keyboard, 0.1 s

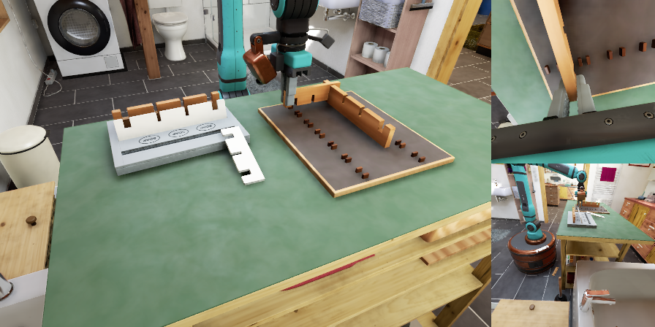R 103 343 697, 2 100 -5, 37 -5 -93, 12. Base. Camera 1253, 0 62 79, 100 0 0

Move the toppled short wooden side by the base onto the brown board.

> f2 x12
